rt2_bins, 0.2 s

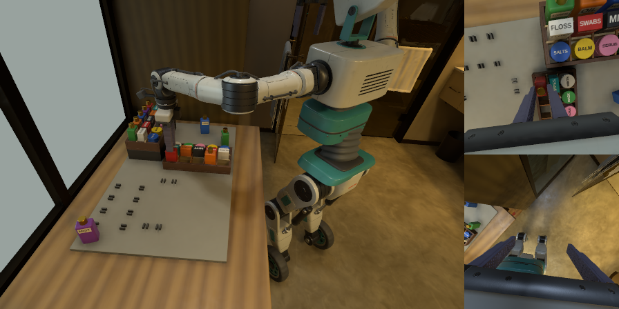R 362 -87 442, 0 0 -100, 0 -100 0, 128. L 268 630 112, 0 0 -100, 81 -58 0, 28. Base. Camera -470 880 664, 64 -47 -61, -55 -83 6

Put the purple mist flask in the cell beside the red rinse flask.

0 128 128 128 128 128 128 0 126 131 143 130 126 131 199 128 128 128
